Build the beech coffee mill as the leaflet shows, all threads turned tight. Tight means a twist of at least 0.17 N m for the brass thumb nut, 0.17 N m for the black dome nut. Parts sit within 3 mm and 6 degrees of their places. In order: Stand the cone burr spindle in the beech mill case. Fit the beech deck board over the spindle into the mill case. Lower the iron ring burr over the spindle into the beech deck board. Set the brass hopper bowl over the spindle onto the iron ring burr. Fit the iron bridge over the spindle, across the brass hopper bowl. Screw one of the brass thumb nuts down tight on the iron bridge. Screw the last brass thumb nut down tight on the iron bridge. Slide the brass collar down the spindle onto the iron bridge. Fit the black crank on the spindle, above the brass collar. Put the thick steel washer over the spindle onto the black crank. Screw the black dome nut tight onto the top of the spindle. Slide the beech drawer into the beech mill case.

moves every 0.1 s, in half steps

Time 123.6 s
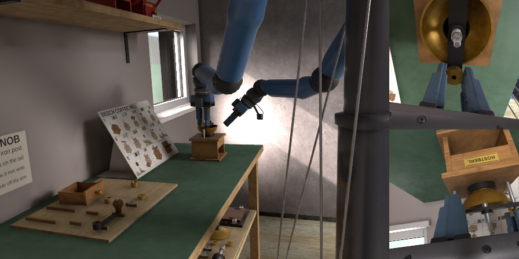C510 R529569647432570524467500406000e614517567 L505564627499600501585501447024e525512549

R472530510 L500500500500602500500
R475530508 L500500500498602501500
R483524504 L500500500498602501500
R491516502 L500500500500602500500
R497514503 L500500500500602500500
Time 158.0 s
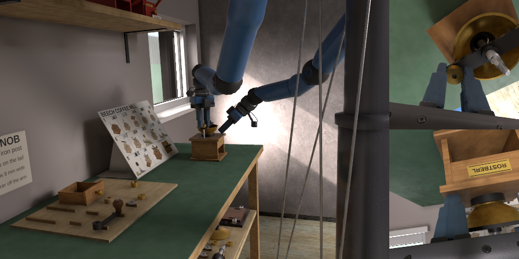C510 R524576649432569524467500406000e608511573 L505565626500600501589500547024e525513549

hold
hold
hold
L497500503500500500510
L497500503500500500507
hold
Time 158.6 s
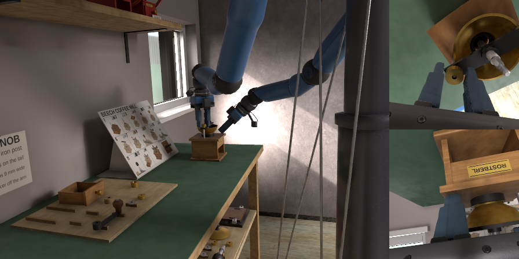C510 R524576649432569524467500406000e608511573 L504565626500600500589500547034e525512549

hold
L500502500500478500500
L501500502500436500500
L503500500500410500500
L500500500500402500500
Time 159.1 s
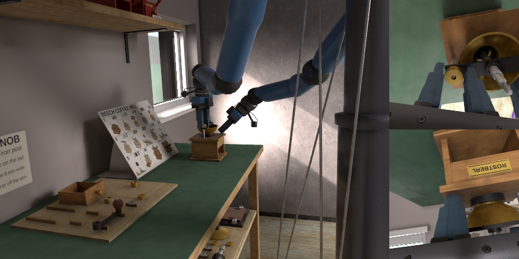C510 R524576649432569524467500406000e608511573 L504565627500600500555500583031e525512549

L500500500500400500500
L498500501502400499500
L500500500502400499500
L500502500500400500500
L501500502500402500500
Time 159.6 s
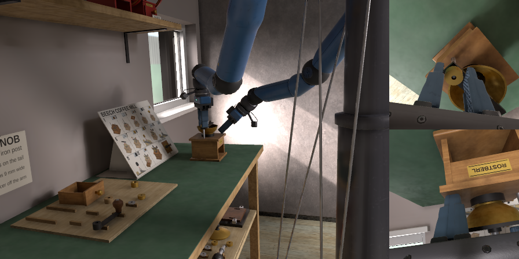C510 R524576649432569524467500406000e608511573 L504565626500600500464499593031e525513549

L500500503502402499500
L500500500502400499500
L499500498499400498500
L500500500499400498500
L498500501502400499500
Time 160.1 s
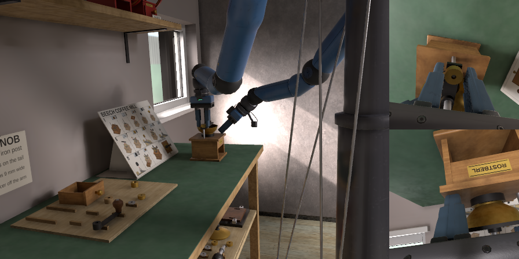C510 R524576649432569524467500406000e608511573 L504565627500600500403500525031e525512549

L500500500502400499500
L500500500500400500500
L501500502500400500500
L500500503500402500500
L498500501502402499500
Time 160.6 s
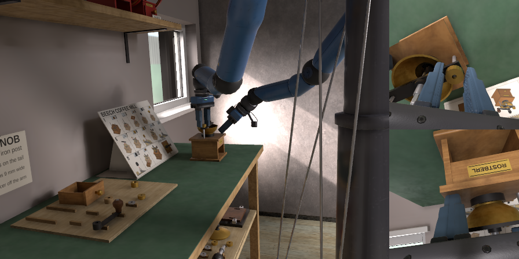C510 R524576649432569524467500406000e608511573 L504565627499600501424500436031e525512549

L500500500502400499500
L500502500500400500500
L500500500500400500500
L498500501502422499500
L498500501502464499500
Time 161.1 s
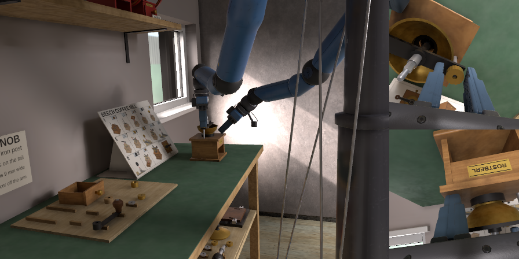C510 R524576649432569524467500406000e608511573 L504565627500600501495501400031e525513549

L500500500500492500500
hold
L500502500500500500469
hold
hold
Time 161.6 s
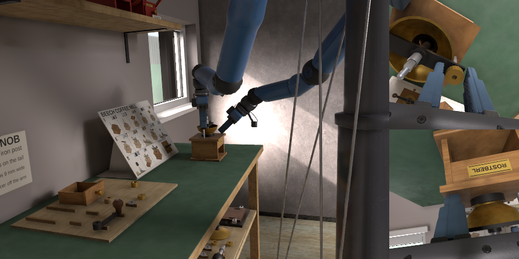C510 R524576649432569524467500406000e608511573 L504565627499600501496501400031e525513549

hold
hold
hold
L500500503500524500500
L500500503500566500500
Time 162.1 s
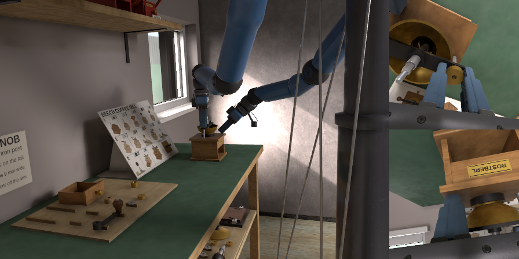C510 R524576649432569524467500406000e608511573 L504565626500600501482501402024e525513549

L500500503498596501500
L498500501498604501500
L500500500498604501500
L500500500498604501500
L500500500498606501500
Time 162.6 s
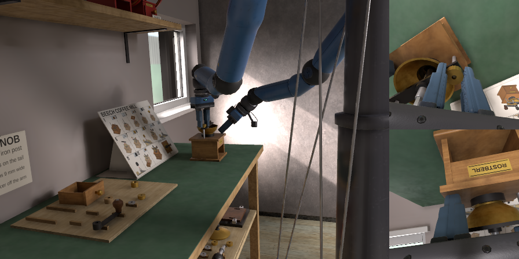C510 R524576649432569524467500406000e608511573 L504565627500600501408500460024e525513549

L500500500498606501500
L498500501498604501500
L498500501498604501500
L498500501500606503500
L498500501500606503500
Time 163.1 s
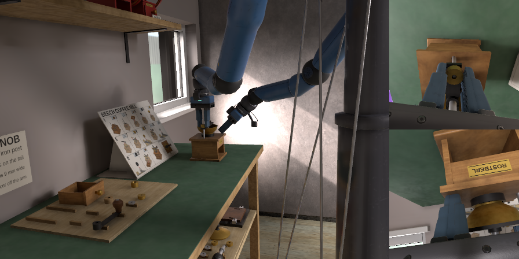C510 R524576649432569524467500406000e608511573 L505565627500600501417500555024e525512549

L498500501500582500500
L498500501500540500500
hold
hold
L498500501500502500510
hold
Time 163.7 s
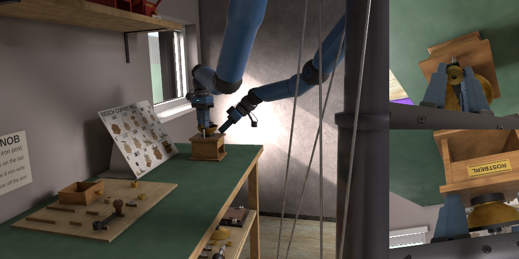C510 R524576649432569524467500406000e608511573 L505565627500600500435500576023e525512549

hold
hold
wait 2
L500500500
hold
hold
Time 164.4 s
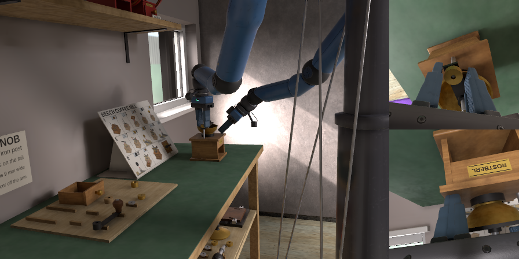C510 R524576649432569524467500406000e608511573 L504565627500600500435500576033e525512549

hold
hold
hold
L502500499
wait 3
R518484493 L497474500500498500500
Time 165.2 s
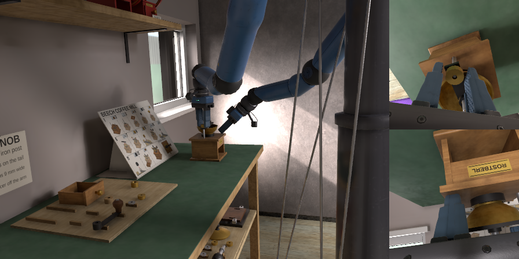C510 R524576648432569524467500406000e608511573 L505564626500600500435500576033e525513549

R534462488499498498500 L491448495500492500500
R535454486498492494500 L466454471500482500500
R531460485497484487500 L437478446500472500506
R527470486496476483500 L421500433500466500500
R524480491495472478500 L419516432500466500500
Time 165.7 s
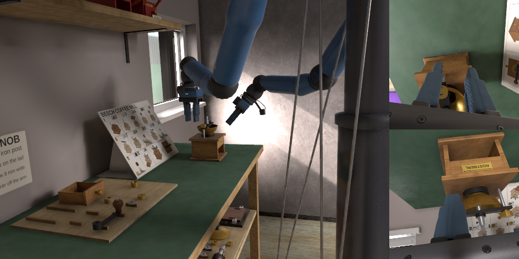C510 R534566645437577513481501402000e614515570 L490557615500600501419499559033e521516543

R523486494497470477500 L423524431500466500500
R526488494497470477500 L429524429498466501500
R532490495498470476500 L434522422498466501500
R533488496501470476500 L440522417500466500500
R533490496501470476500 L445522414500466500500
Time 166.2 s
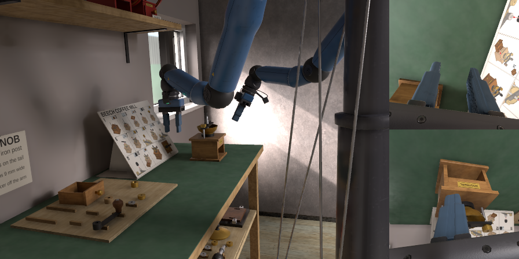C510 R541563643455589496510500400000e610508577 L471564594500600501404500530039e516522530

R532490497502472477500 L448522411498466501500
R530492499503472479500 L454522409498466501500
R531492500505470478500 L459522407500466500500
R534492500507470476500 L465520404500466500500
R534490500508472478500 L468518402498466501500
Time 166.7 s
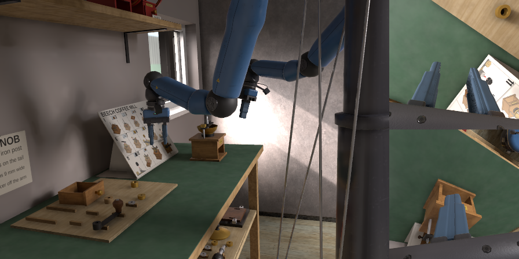C510 R550561644477597491537500407000e607503581 L460570568500600501400500497039e517527516

R534492500511472478500 L473518401498466501500
R533492502511470478500 L476518401500466500500
R531490503511470478500 L479520398500466500500
R531488506512472480500 L482518399500466500500
R532490505513472481500 L484520399498468501500
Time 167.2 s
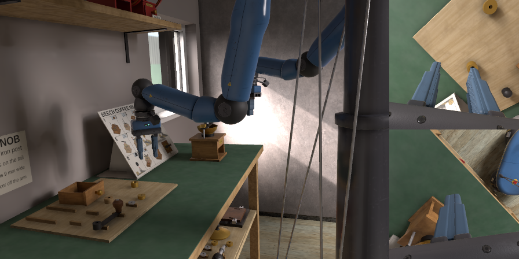C510 R559558645498600498561500421000e605503580 L453575540500600501406500465039e523530504

R532492505514470483500 L486522398497466500500
R532492505517470483500 L488528401499466498500
R531490506517472483500 L488534409500468500500
R531488506517472483500 L491542432498474501500
R529488507517470486500 L494542458498480501500
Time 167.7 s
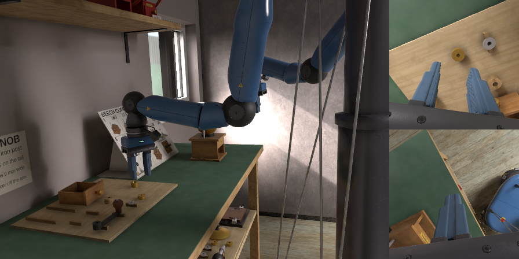C510 R568555646512598516581500441000e607509574 L450585517500600501420500440039e527532497

R528490508518470488500 L498526481498488501500
R528490508521472488500
R529488507522472489500
R526488507521470491500
R526488507521470491500
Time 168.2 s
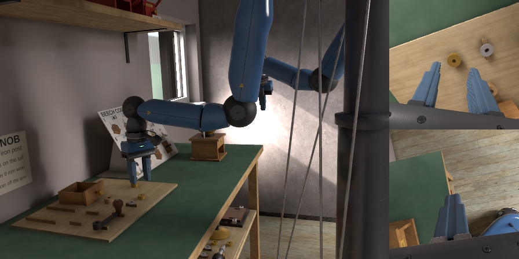C510 R575552648514591538594500466000e613518565 L450587516499600500423499437039e528532497

R526488507522472492500
R525488508522472495500 L500500500
R525488508523470497500
R524486507523470497500
R522486505524472498500
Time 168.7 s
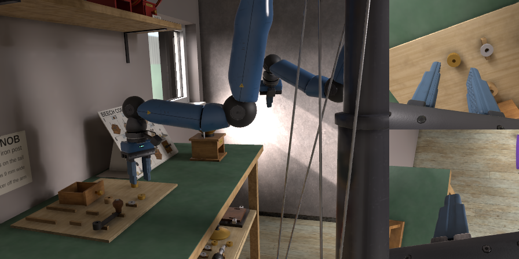C510 R582548650504580560600500494000e622525554 L450587516499600500423499437039e528532497

R521488506523474499500
R519490505518476500500
R514490504514482501500
R508494504510488500500
R503498500506494501500
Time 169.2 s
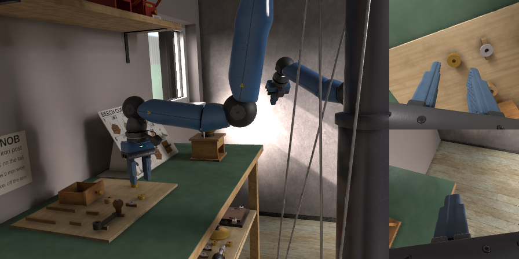C510 R586546651493571570599499511000e630529546 L450587516499600500423499437039e528532497

hold
hold
L500522500502502499500
L500544500
L500550500
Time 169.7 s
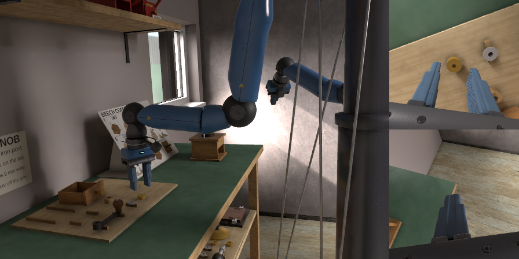C510 R586546651492571570599500512000e630529545 L450593516500600501422500438039e528532497

L500546500499500498500
L500538500
L500526500
L500512500
hold
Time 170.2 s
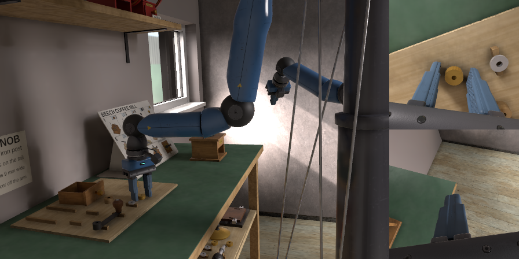C510 R586546651492571570599500511000e630529545 L450601516501600500422501437039e526532497

hold
L500498500500500500460
hold
hold
hold
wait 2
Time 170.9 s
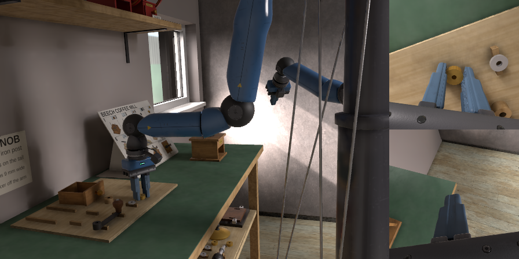C510 R586546651492571570599500511000e630529545 L450601516501600500422501437024e526532497

hold
hold
L497478503503496503500
L493458511504490505500
L497452528508480506500
L505452547512470508500
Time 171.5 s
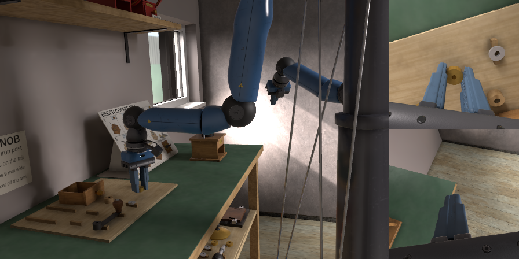C510 R586546651492571570599500511000e630529545 L449593519497600503427500431024e528532497

L518456563514468507500
L530460574515468503500
L542464579517468499500
L549466582517468496500
L556466584518468493500
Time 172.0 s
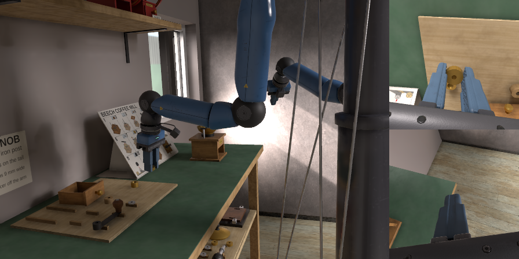C510 R586546651492571570599500511000e630529545 L458583539492599515452510413024e535532496

L560464585520468489500
L564464584518470488500
L567466582517472486500
L569464581517474483500
L570464579515476480500
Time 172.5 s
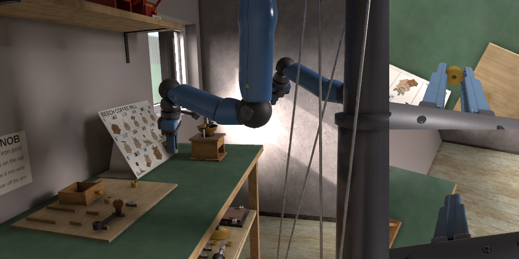C510 R586546651492571570599500511000e630529545 L476573562497596529481528406024e538533495

L572464578512476480500
L572462575511476478500
L575462573511476475500
L580462572510478474500
L581462568507478474500
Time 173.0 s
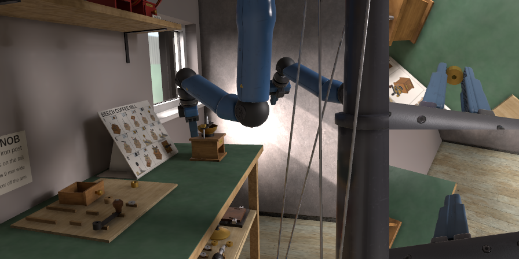C510 R586546651492571570599500511000e630529545 L497563582509592538509538408024e537532498

L581462568504478473500
L583462564501478470500
L584460561499478470500
L584460558496478470500
L583462554496478470500
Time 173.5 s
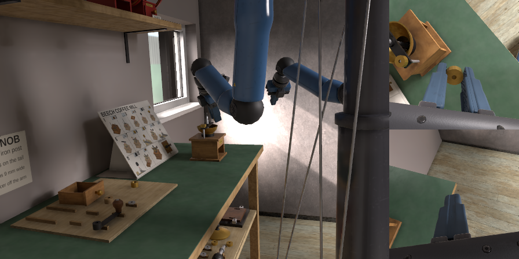C510 R586546651492571570599500511000e630529545 L520552599524588542538531413024e534531507

L580464551493478469500
L579462546490480469500
L576462542489480470500
L570466538487480475500
L558474530488484479500
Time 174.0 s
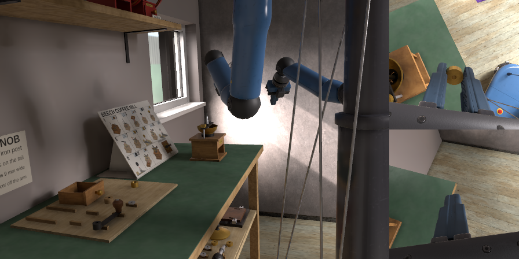C510 R586546651492571570599500511000e630529545 L541542611539583539561509421024e534529519

L542480520490488485500
L523488509495494491500
hold
hold
hold
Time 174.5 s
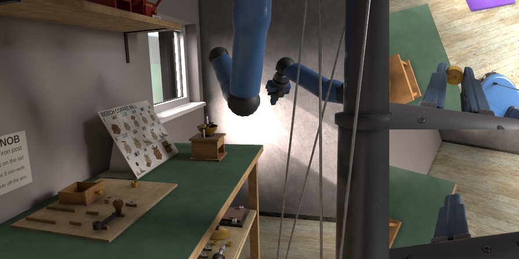C510 R586546651492571570599500511000e630529545 L547540614543582538565501424024e534528522

hold
hold
R500506500e498508501 L500508500e500508500
R500520500e498520501 L500520500e500522500
R500534500e500534500 L499534498e500534500
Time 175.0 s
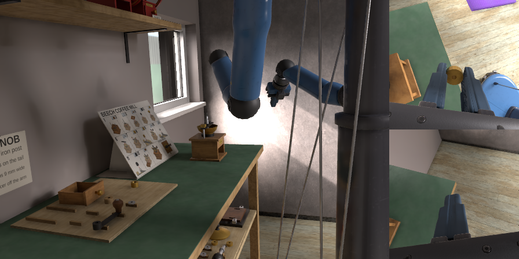C510 R586549651492571570599500511000e630531545 L547543614543582538565501424024e534530522

R500546500e502540499 L500544500e500540497
R500552500e502542499 L500552500e502542496
R500544500e500540500 L500546500e500542497
R502538499e500540500 L500538500e500540500
R502536499e500540500 L500534500e500540503
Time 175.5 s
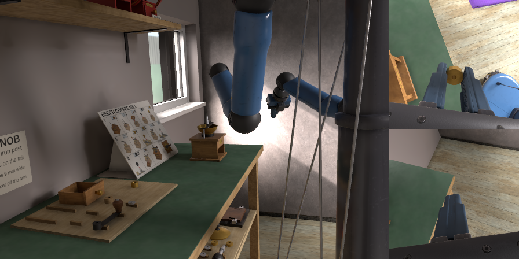C510 R586562651492571570599500511000e631543545 L547556614543582538565501424024e535542521

R500540500e500540500 L500538500e500540500
R500540500e498540501 L500540500e500540500
R500538500e498540501 L500540500e500540500
R500538500e498540501 L500538500e500540500
R500536500e498540501 L500536497e498540501
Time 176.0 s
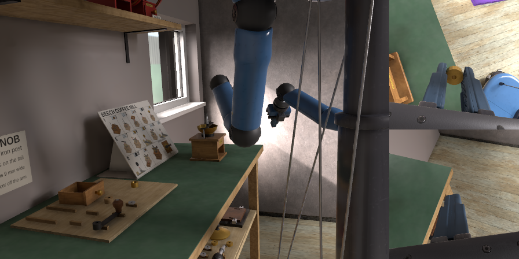C510 R586573651492571570599500511000e631554545 L547567614543582538565501424024e535553521

R500526500e498540504 L500526497e499538506
R500512500e498524504 L500514500e499524506
hold
hold
R500502497
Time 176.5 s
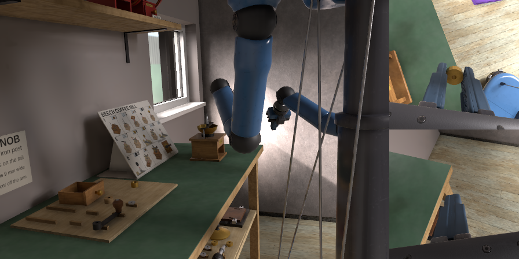C510 R586576651492571570599500511000e630559545 L547570614543582538565501424024e534558522

hold
hold
R495500497496506498500 L485496513500498503500
R488500495490512498500 L460488530500494510500
R478498492484520500500 L435478538503490516500
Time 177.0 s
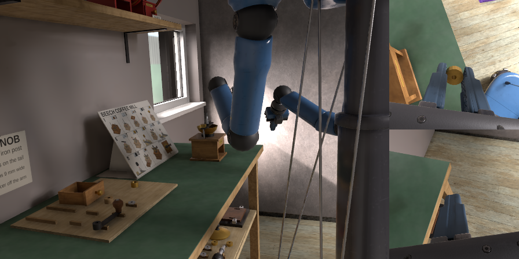C510 R584576650497574567600499505000e628559547 L541568618538584539567504426024e533557525

R470500491480526501500 L415470539507488521500
R465498492477528501500 L414472550503488523500
R466498494476530502500 L427480565495492522500
R466498497477530503500 L440486578485496523500
R466500500475530505500 L449490583478500523500
